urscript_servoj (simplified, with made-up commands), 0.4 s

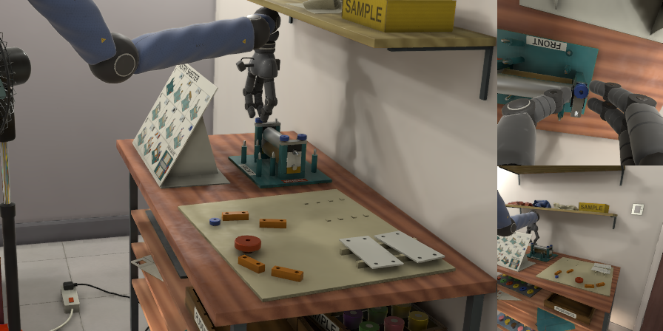R joints 38 6 20 62 -30 -101 -48, 946 -432 911, 3 4 -100, 53 84 5, 25, tips 0 -25 177, 15 23 178, -15 23 178. Torso joints 931. Base. Camera -1007 -1558 1464, 82 49 -30, 52 -85 4
servoj([0.6718, 0.1076, 0.3484, 1.0812, -0.5173, -1.7549, -0.8387])
rq_move(213)
set_thumb([0.000, -0.025, 0.177])
set_index([0.015, 0.023, 0.178])
set_middle([-0.015, 0.023, 0.178])
set_torso([0.931])
set_base([0.000, 0.000, 0.0000])

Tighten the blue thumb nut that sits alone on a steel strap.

servoj([0.6874, 0.1134, 0.3704, 1.0385, -0.6261, -1.7499, -0.9823])
set_thumb([0.000, -0.024, 0.177])
set_index([0.015, 0.022, 0.178])
set_base([0.000, 0.000, 0.0004])
